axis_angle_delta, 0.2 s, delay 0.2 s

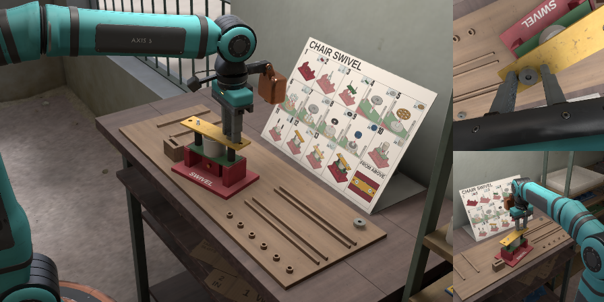R 523 -196 150, 1 0 -100, 25 97 0, 34. Camera -212 -989 757, 57 63 -52, 74 -67 0

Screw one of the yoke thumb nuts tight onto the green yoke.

position: 0.0 0.0 0.0; rotation: 0.04 0.05 1.00 3.7; gripper: 1.9
